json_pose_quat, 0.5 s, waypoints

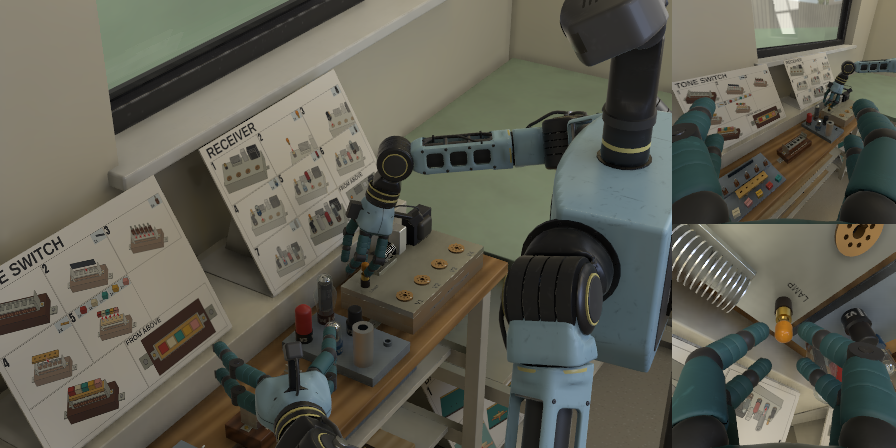R 564 -288 104, 26 20 -94, -61 79 0, 23, tips 18 -20 131, 19 19 131, -19 20 131, -19 -20 131. L 361 375 420, 63 -78 -7, -78 -63 -2, 112, tips 19 66 131, 19 -66 131, -19 -66 131, -19 66 131. Base. Camera -176 1293 1241, 38 -77 -52, -90 -43 -2
{"right": {"position": [0.564, -0.288, 0.104], "rotation": [0.157, -0.320, 0.933, 0.055], "gripper": 0.023, "thumb": [0.018, -0.020, 0.131], "index": [0.019, 0.019, 0.131], "middle": [-0.019, 0.020, 0.131], "ring": [-0.019, -0.020, 0.131]}, "left": {"position": [0.361, 0.375, 0.420], "rotation": [0.286, 0.656, -0.323, 0.619], "gripper": 0.112, "thumb": [0.019, 0.066, 0.131], "index": [0.019, -0.066, 0.131], "middle": [-0.019, -0.066, 0.131], "ring": [-0.019, 0.066, 0.131]}, "base": [0.000, 0.000, 0.000]}

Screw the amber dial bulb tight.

{"right": {"position": [0.558, -0.283, 0.106], "rotation": [0.141, -0.573, 0.801, 0.102], "gripper": 0.000, "thumb": [0.018, -0.011, 0.132], "index": [0.019, 0.014, 0.131], "middle": [-0.019, 0.010, 0.131], "ring": [-0.019, -0.011, 0.131]}}
